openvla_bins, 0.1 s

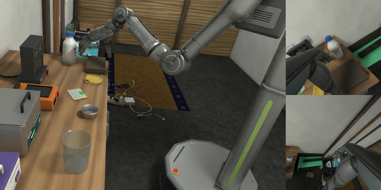R 112 -1037 1093, -16 85 50, -85 -37 36, 114, tips 18 -13 147, 25 124 148, 5 125 149, -15 125 145, -33 123 122. L -235 -212 1241, -18 79 59, 98 11 15, 114, tips 18 12 147, 25 -122 149, 5 -125 149, -15 -125 145, -34 -123 122. Camera 1365, 17 -85 -50

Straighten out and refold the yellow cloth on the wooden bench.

128 128 128 128 128 128 255 128 128 128 128 128 128 128 128 128 128 128 128 128 128 128 128 131 120 126 129 128 224 128 125 128 128 131 128 128 131 128 128 131 128 128 130 129
